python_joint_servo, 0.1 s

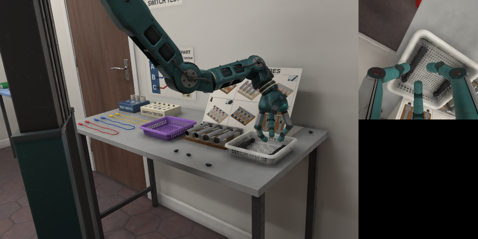R joints -15 28 68 -37 -81 -110, 566 59 82, 1 1 -100, -59 81 0, 38, tips 0 -28 152, 24 14 152, -24 14 152. Torso joints 768. Base. Camera 90 -818 458, 17 94 -29, 98 -20 -8
arm.servo_j([-0.255, 0.495, 1.186, -0.648, -1.416, -1.924])
arm.gripper.move(0.038)
arm.move_thumb(0.000, -0.028, 0.152)
arm.move_index(0.024, 0.014, 0.152)
arm.move_middle(-0.024, 0.014, 0.152)
torso.move(0.768)
base.move(0.000, 0.000, 0.000)

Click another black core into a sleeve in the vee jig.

arm.servo_j([-0.255, 0.496, 1.181, -0.648, -1.413, -1.921])
arm.gripper.move(0.039)
